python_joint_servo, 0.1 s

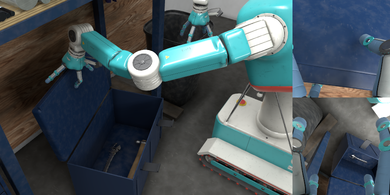R joints 103 26 -67 107 83 -98 11, 418 14 536, 0 0 -100, 0 100 0, 126, tips 0 -73 123, 72 0 123, 0 72 123, -72 0 123. L joints 75 59 -34 61 57 -77 -2, 718 478 485, 34 13 -93, -92 26 -30, 79, tips 0 46 123, 96 0 108, 0 -46 123, -97 0 108. Torso joints 38. Camera -49 1055 1188, 43 -61 -66, -82 -57 0
right.servo_j([1.803, 0.455, -1.161, 1.862, 1.442, -1.716, 0.192])
right.gripper.move(0.126)
right.move_thumb(0.000, -0.073, 0.123)
right.move_index(0.072, 0.000, 0.123)
right.move_middle(0.000, 0.072, 0.123)
right.move_ring(-0.072, 0.000, 0.123)
left.servo_j([1.307, 1.037, -0.587, 1.066, 0.988, -1.337, -0.042])
left.gripper.move(0.079)
left.move_thumb(0.000, 0.046, 0.123)
left.move_index(0.096, 0.000, 0.108)
left.move_middle(0.000, -0.046, 0.123)
left.move_ring(-0.097, 0.000, 0.108)
torso.move(0.038)

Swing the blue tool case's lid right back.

left.servo_j([1.259, 1.093, -0.567, 1.211, 0.942, -1.318, 0.051])
left.gripper.move(0.078)
left.move_index(0.097, 0.000, 0.108)
left.move_ring(-0.097, 0.000, 0.107)
